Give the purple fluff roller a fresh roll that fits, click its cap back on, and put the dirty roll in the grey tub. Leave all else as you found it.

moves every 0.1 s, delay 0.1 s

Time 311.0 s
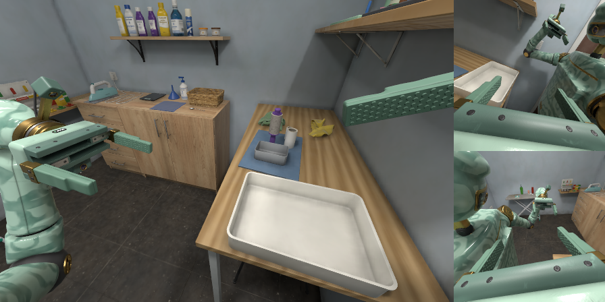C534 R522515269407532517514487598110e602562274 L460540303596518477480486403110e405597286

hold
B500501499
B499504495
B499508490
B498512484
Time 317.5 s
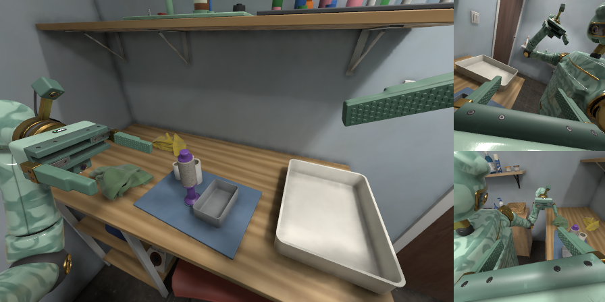C534 R522515269407532517514487598110e605562272 L460540303596518477480486403110e409597285

B507558500
B506554500
B505550500
B505545500
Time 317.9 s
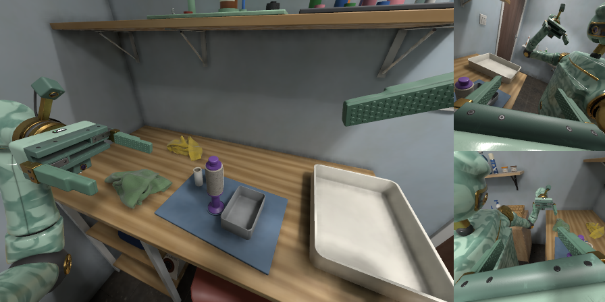C534 R522515269407532517514487598110e605562273 L460540303596518477480486403110e408597285

B505540500
B504534500
B503529500
B502522500
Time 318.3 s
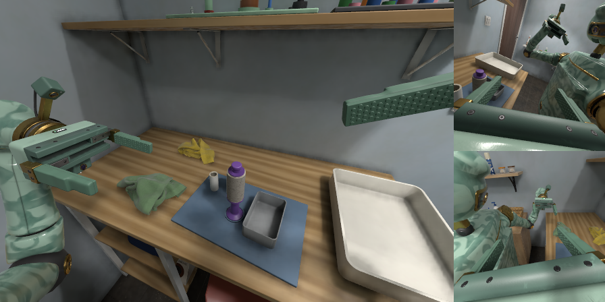C534 R522515269407532517514487598110e604562273 L460540303596518477480486403110e407597286

B502516500
B501509500
hold
hold
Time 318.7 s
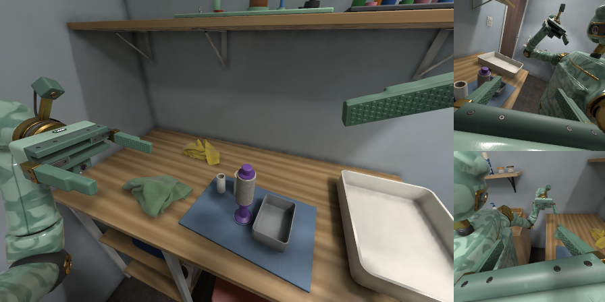C534 R522515269407532517514487598110e602562273 L460540303596518477480486403110e406597286

hold
hold
hold
R500503507499503499464 L506502504501498503460
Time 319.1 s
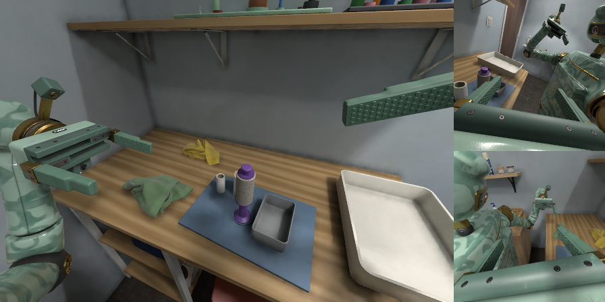C534 R522515269407532517514487598110e602562274 L460540303596518477480486403110e406597286

R500507516498505498500 L514505508501496506460
R500513528497509497500 L523509515502494510460
R500519536496512496500 L530512520502492513474
R500525542495514496500 L534513523503490515500
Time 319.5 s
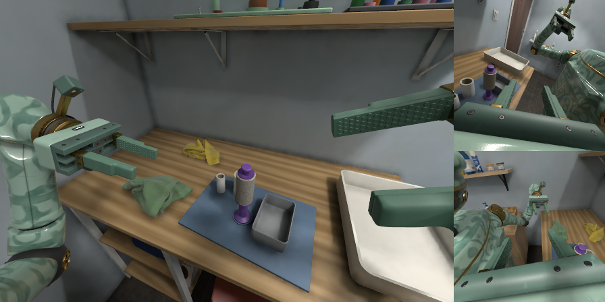C534 R522519277410536524522490597074e604562272 L467543307594528484487486402044e404595288

R501530543494514495500e505512492 L536514524503489516500e502479522
R501535542495514495500 L536514525503489517500e506477524
R501537541495514495500 L535514526503489517500e510475526
R501539539495513496500 L535513525504489516500
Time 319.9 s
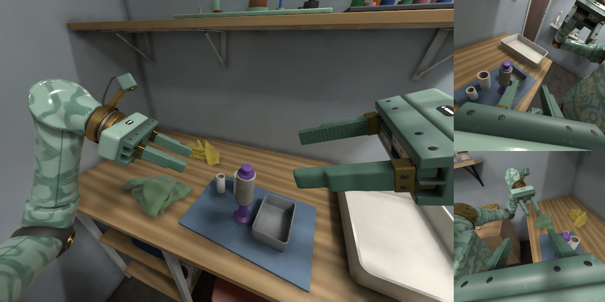C534 R522532295418544538540495592074e606567269 L482549318586550498505489401044e405587297

R501541536495512496500 L535513524504489516500
R501542534496512496500 L533513524503489516500
R501544533496512496500 L531512522503489515500
R501545531497511496500 L524508517503492511500
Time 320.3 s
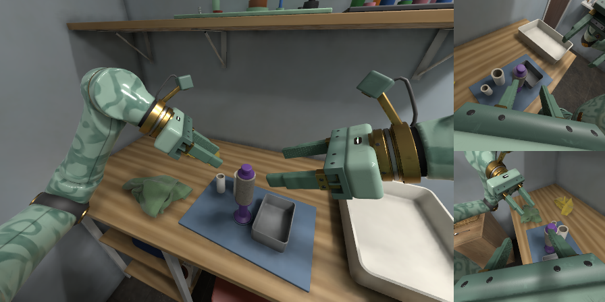C534 R522549310428551547554499584074e606573265 L496555328572568512521495402044e411575308

R501545530497509496500 L516505511502495507500
R501543528497509497500e492519495 L507502505501497504500
R501539524497509497500e490517496 L502501502
R500530518497508498500 L500499500
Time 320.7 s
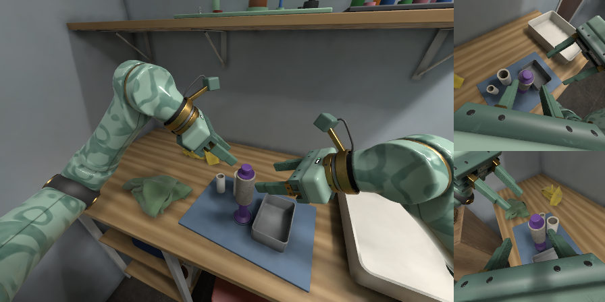C534 R522567322437556553564500576074e604580263 L501557333564575519528500404044e417568313

R500520511498505498500 L500499499
R500510505
hold
hold
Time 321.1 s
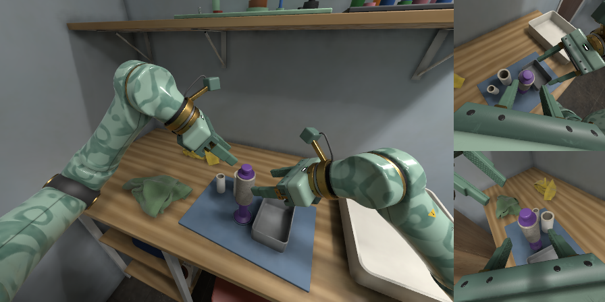C534 R522574326441559556569500573074e602584262 L501557333564574519528500404044e417568313

hold
hold
hold
R500499499 L500499499
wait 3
R496505504500500500496 L504506501
R491512509 L510513504
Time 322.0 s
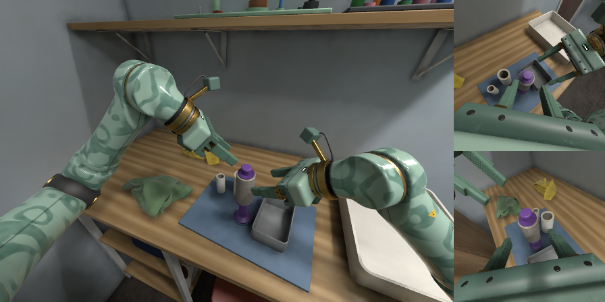C534 R522574326441559556569500572073e602584262 L502557333564574519528500404044e417568313

R486518513 L515519507
R484521515 L518522508e513516498
R484520516 L517521506e513516497
R484517514 L516518504
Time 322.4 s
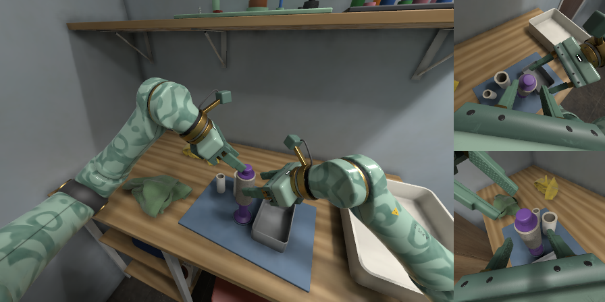C534 R516582332441559555569500573070e597587263 L508565336564575518528500404044e421572313

R486513512 L513514504
R489511510 L511512502
R494506506 L506508501e500502500
hold
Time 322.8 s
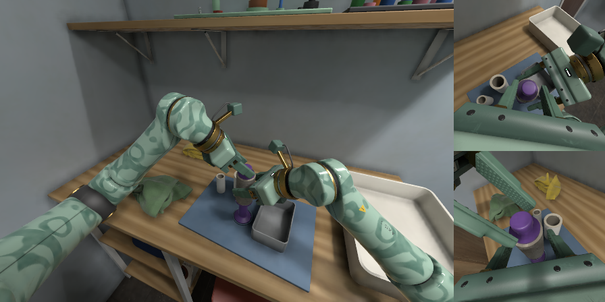C534 R511587337441559555569500573070e591589265 L513571337564575519528500404044e425577312

hold
R500499499500500500472 L500498500500500500460
L500499500500500500460
L500500500500500500461
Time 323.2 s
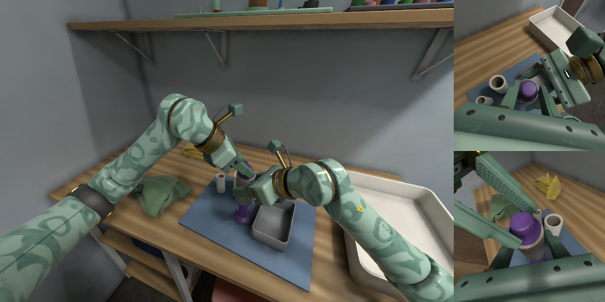C534 R510587337441559556569500573050e591589265 L513571337564575519528500404028e424576312

L500500499
R500500500
R500503500 L500497499
R500506500500500500490 L500493499
R501509500 L500488500
R500511500 L500483500
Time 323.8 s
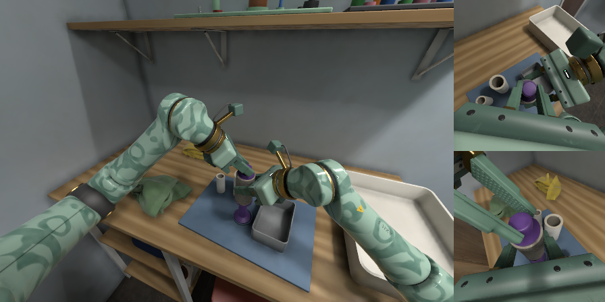C534 R510587337441558556569500573050e591590265 L513571337564575519528500404027e425576312

R500512499499501499500 L499482499
R500511500 L500487500
R501509500 L500487501
R500506500 L499486501
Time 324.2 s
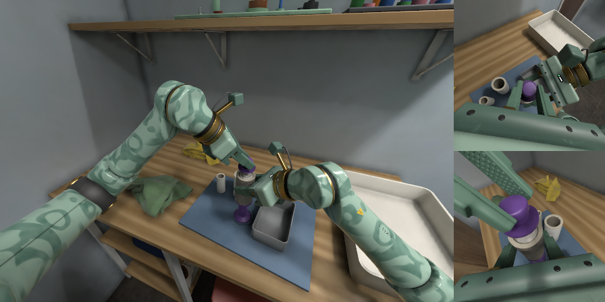C534 R510587337441557557569500572050e591591265 L513565337564574519528500404027e426572315

R500503500 L492488499
R500501500 L483492496
L473496492
L468500490e474506489
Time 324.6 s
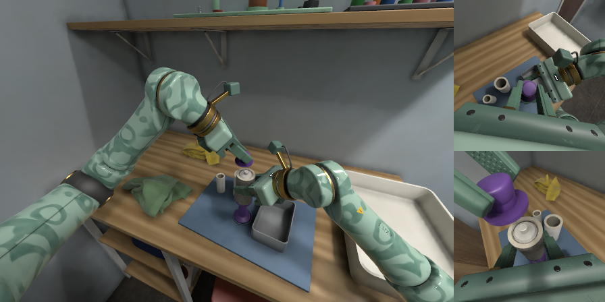C534 R510587337441558556569500572050e591590265 L510560336564574519528500404027e423568315

L472501492
L481502494
L491501497
hold
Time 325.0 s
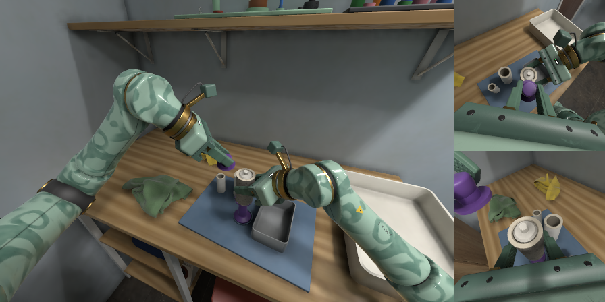C534 R510587337441558556569500572050e591590265 L499560333564574519528500404027e414570311

hold
hold
R500491499 L499507500
R500481499 L498516501500499500500
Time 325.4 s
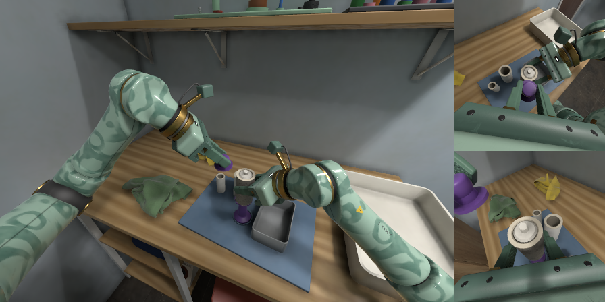C534 R510587337441558556569500572050e591590265 L498561333564574519528500404027e413570311

R500468500 L496528501500498500500
R500461499 L495537502500497500500
R500456499e504469519 L494543503500496500500e489529478
R499455499e505465518 L494547503500496500500
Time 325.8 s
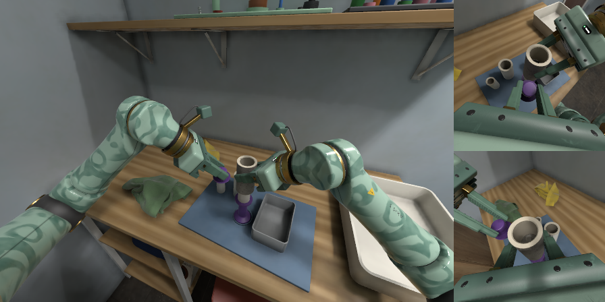C534 R511574337442559556569500572050e592583270 L497573334563575521531500405027e410577306

R500456500 L494549503500496500500
R501460499 L494548503500496500500
R508468497 L494547503500496500500
R518478494 L494548503500496500500
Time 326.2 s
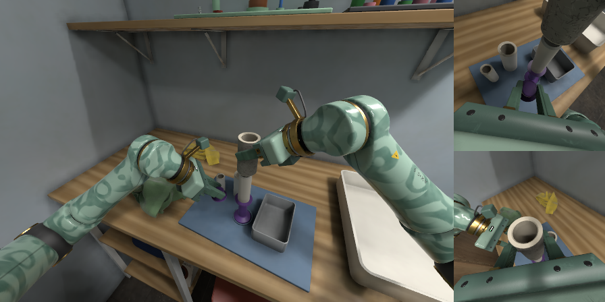C534 R511557337442559556569500572050e593569277 L494594336562574524536500407027e406589296

R531491490 L495544502501496500500e496521474
R541504487 L496539501501497500500
R540522487 L497531501500498500500
R534536490 L498523501
